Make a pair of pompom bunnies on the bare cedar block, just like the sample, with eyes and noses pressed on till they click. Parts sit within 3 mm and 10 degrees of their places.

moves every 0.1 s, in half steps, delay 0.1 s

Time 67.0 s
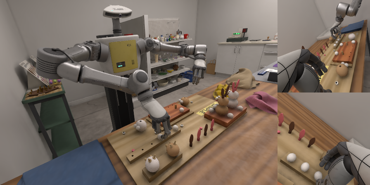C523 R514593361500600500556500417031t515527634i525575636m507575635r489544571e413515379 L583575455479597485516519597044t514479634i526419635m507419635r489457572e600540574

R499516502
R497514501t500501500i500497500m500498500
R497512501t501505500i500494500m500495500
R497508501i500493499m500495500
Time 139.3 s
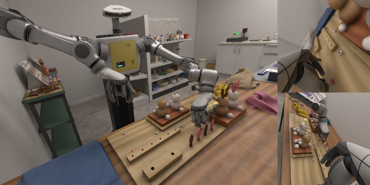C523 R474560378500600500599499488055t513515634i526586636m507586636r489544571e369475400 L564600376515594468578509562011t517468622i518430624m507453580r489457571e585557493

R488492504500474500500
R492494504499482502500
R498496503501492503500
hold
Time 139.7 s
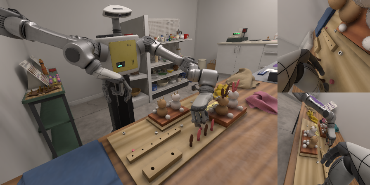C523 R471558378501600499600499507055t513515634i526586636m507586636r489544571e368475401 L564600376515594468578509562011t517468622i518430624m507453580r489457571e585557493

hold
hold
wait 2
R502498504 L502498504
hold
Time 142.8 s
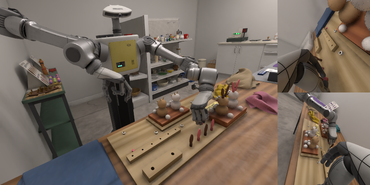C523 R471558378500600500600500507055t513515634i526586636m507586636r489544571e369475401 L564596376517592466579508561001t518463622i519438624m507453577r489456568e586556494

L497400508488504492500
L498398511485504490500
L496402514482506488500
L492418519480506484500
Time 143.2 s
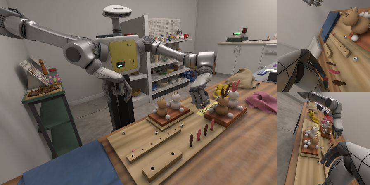C523 R471558378500600500600500507055t513515634i526586636m507586636r489544571e369475401 L564575377522587456581509558001t518463622i519438624m507453577r489456568e590549496

L490436522476508482500
L489462527475508481500
L486482532473508479500
L483496539472508477500
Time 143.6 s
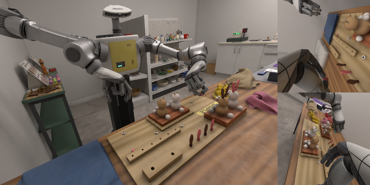C523 R471558378500600500600500507055t513515634i526586636m507586636r489544571e369475401 L562563381530574441585507552001t518463622i519438624m507453577r489456568e594548501

L478502543472508477500
L475506548473506475500
L473508552473506475500
L467506557473506475500
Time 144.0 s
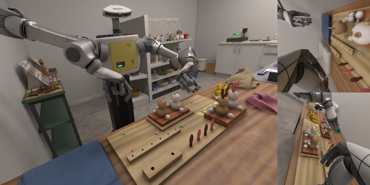C523 R471558378500600500600500507055t513515634i526586636m507586636r489544571e369475401 L557562390539555426588501547001t518463622i519438624m507453577r489456568e594557512

L462506564473506475500
L458508570472504474500
L457510575472502474500
L455514578473502475500
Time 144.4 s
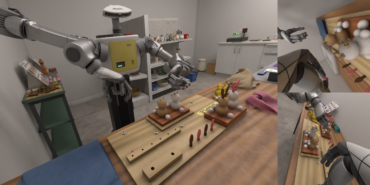C523 R471558378500600500600500507055t513515634i526586636m507586636r489544571e369475401 L549562403544531416590493544001t518463622i519438624m507453577r489456568e590570524

L452520579475502473500
L454536575473502472500
L459552569473500472500
L466568554475500476500
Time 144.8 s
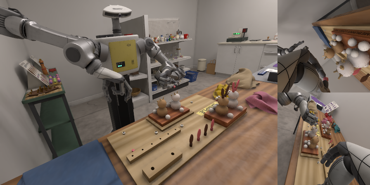C523 R471558378500600500600500507055t513515634i526586636m507586636r489544571e369475400 L540567419546506411588484545001t518463622i519438624m507453577r489456568e580586541

L478574536478500478500
L492562516484498484500
L500542500489498491500
L506522492496500495500
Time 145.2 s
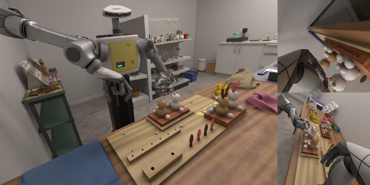C523 R471558379500600500600500507055t513515634i526586636m507586636r489544571e369475400 L536579425546487412585479548001t518463622i519438624m507453577r489456568e561599559

L507510493
hold
L502500501
hold
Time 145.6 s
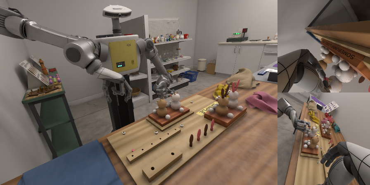C523 R471558378500600500600500507055t513515634i526586636m507586636r489544571e369475400 L537581423546486412585478548001t518463622i519438624m507453577r489456568e558601559

hold
hold
L500498500498498499500
L500500500498496499500
L500500500500494500500
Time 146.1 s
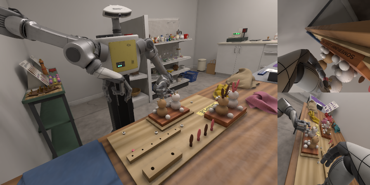C523 R471558378500600500600500507055t513515634i526586636m507586636r489544571e369475400 L537581423546485412585478548001t518463622i519438624m507453577r489456568e557601559

L501500498501494498500
L501500498499496497500
L502500497
L505500496500498500500
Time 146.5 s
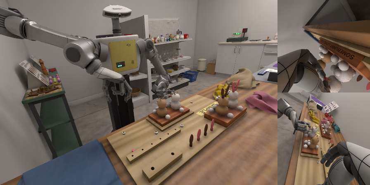C523 R471558378500600500600500507055t513515634i526586636m507586636r489544571e369475400 L537581422549485414583477551001t518463622i519438624m507453577r489456568e555603558

hold
L503500499
hold
L502498501
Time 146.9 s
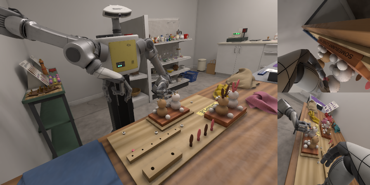C523 R471558378500600500600500507055t513515634i526586636m507586636r489544571e369475400 L538582422550485415582477552001t518463622i519438624m507453577r489456568e554603557

hold
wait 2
Lt500498500i500501500m500500499
Lt500499500
Lt500501500i500499500m500500501
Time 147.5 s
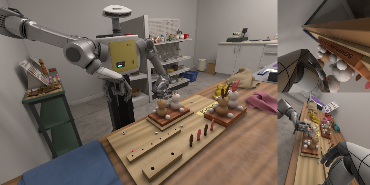C523 R471558378500600500600500507055t513515634i526586636m507586636r489544571e369475400 L538582421550485415582477552001t518463622i519438624m507453577r489456568e554603557

Lm500500501
Lt500501500i500499500
Lt500502500i500499500
Lt499503500i499497500
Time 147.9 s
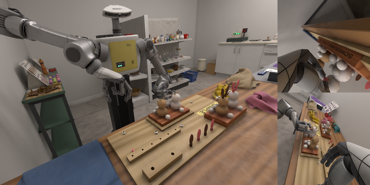C523 R471558378500600500600500507055t513515634i526586636m507586636r489544571e369475400 L538582421550485415582477552003t517464622i519437624m507453577r489456568e554603557

Li499496500m500500501r500500501
Lm500500502r500501502
Li500498500r500501503
Lm500500502
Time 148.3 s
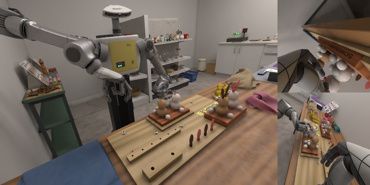C523 R471558378500600500600500507055t513515634i526586636m507586636r489544571e369475400 L538582421550485415582477552008t517467622i518433624m507453578r489456569e554603557

L496498507
L492496512
L488494521
L485492526t500502500i500498500
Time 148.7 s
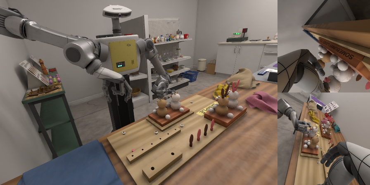C523 R471558378500600500600500507055t513515634i526586636m507586636r489544571e369475400 L538581422550485415582477552008t517467622i518432624m507453580r489457571e554603558

L484494528499500504500t499503500i499497500
L491496525501500510500
L501498520504500519500t500501500
L512504515507500526500
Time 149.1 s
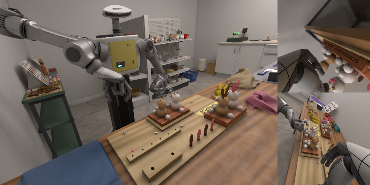C523 R471558378500600500600500507055t513515634i526586636m507586636r489544571e369475400 L535580427550487415583480552012t516469622i518429624m507453580r489457571e552603562

L518504512508498532500
L522504510507498536500
L522504510507496536500
L522506510508496534500e496502507
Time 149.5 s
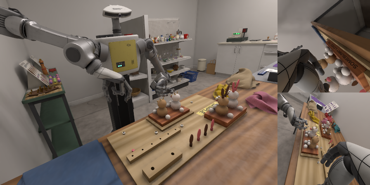C523 R471558378500600500600500507055t513515634i526586636m507586636r489544571e369475400 L539582430552506415585499552012t516469622i518429624m507453580r489457571e554602565

L523506508507494533500e492504504
L522506507507492533500
L523506508508490534500
L523506508508490534500
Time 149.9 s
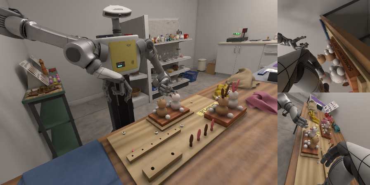C523 R471558378500600500600500507055t513515634i526586636m507586636r489544571e369475400 L543585431552522418582515556012t516469622i518429624m507453580r489457571e553602566

L522506510508488534500
L523504508507486533500
L522504507508486532500
L523506508508484532500
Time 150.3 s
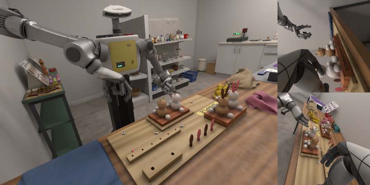C523 R471558378500600500600500507055t513515634i526586636m507586636r489544571e369475400 L549587433551542425569533565012t516469622i518429624m507453580r489457571e549604566

L523506508509482530500
L523506508509482530500
L523506508509482530500
L524506507510480528500
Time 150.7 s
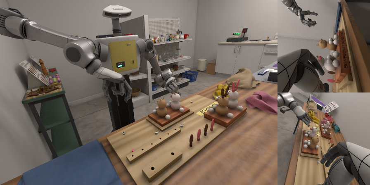C523 R471558378500600500600500507055t513515634i526586636m507586636r489544571e369475400 L554590435548558434551542575012t516469622i518429624m507453580r489457571e545606564

L523506506510478528500
L523506506511478527500
L523506508509476526500
L523506508510476524500
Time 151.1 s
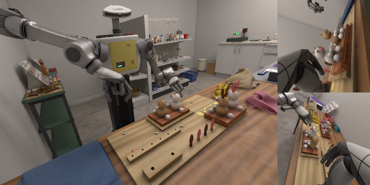C523 R471558378500600500600500507055t513515634i526586636m507586636r489544571e369475400 L559592436543572446530545584012t516469622i518429624m507453580r489457571e539609558

L524506507512474522500
L524506504512474522500
L523506506512474522500
L524508507513472521500
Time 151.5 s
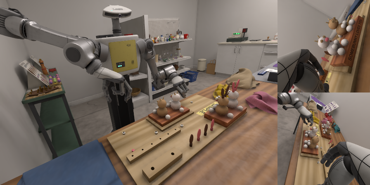C523 R471558378500600500600500507055t513515634i526586636m507586636r489544571e369475400 L563594438539582458508542590012t516469622i518429624m507453580r489457571e536611552

L524506507514472519500e498500453
L523508506514472519500e516496458
L526508505515470517500e518494455
L527508506516470516500e523492455
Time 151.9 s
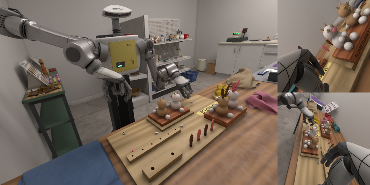C523 R471558378500600500600500507055t513515634i526586636m507586636r489544571e369475400 L568597439532592476481531593012t516469622i518429624m507453580r489457571e536611540

L524508507514470514500e529488460
L524506507515470513500e522490457
L523506506517472511500e511490452
L521506504515474510500e518488459
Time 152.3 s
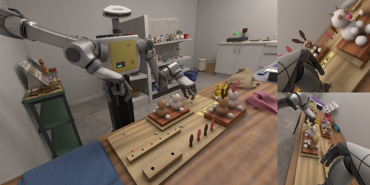C523 R471558378500600500600500507055t513515634i526586636m507586636r489544571e369475400 L573599441526596491460519590012t516469622i518429624m507453580r489457571e540609534

L515506503512480508500e527488475
L512502503508486503500e526488486
L505500503504492501500e516494491
hold
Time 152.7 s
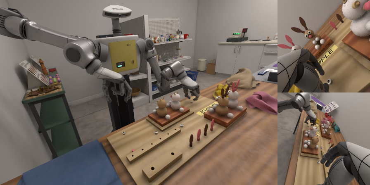C523 R471558378500600500600500507055t513515634i526586636m507586636r489544571e369475400 L576600442521598503446509584012t516469622i518429624m507453580r489457571e544607528

L501498503
hold
hold
L501502503
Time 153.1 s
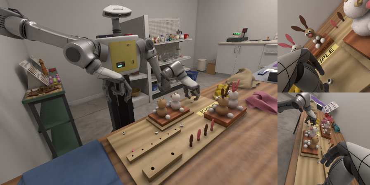C523 R471558378500600500600500507055t513515634i526586636m507586636r489544571e369475401 L576600442521598504445508583012t516469622i518429624m507453580r489457571e545607528

L501506503
L501510503
L501512503
L501514503
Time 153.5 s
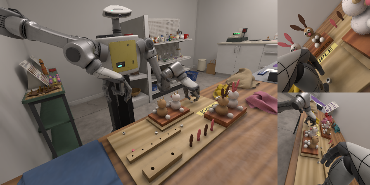C523 R471558378500600500600500507055t513515634i526586636m507586636r489544571e369475401 L576602442521598504445508583012t516469622i518429624m507453580r489457571e544607529

L502516501t500498500i500502500
L502512501t501495500i501506500
L501506503
L501502503t501495500i501506500
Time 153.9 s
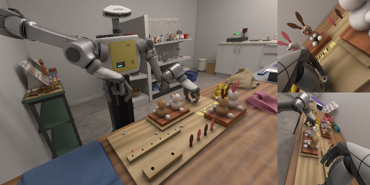C523 R471558378500600500600500507055t513515634i526586636m507586636r489544571e369475401 L577605442521598504445508583006t517465622i518434624m507453580r489457571e543608531

Lt501495500i501506500
L499500502t501495500i501506500
Lt500499499i500502498
Lt500499499i500502498m500500498r500500498
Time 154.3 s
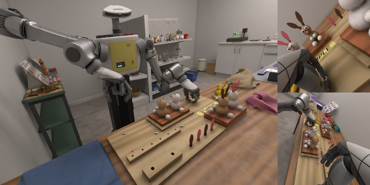C523 R471558378500600500600500507055t513515634i526586636m507586636r489544571e369475401 L577605442521598504445508583002t517463623i519437625m507453580r489457571e543608531

Lm500500497
L501496503r500499498
L501492503m500500498r500499498
L498488503497502501500
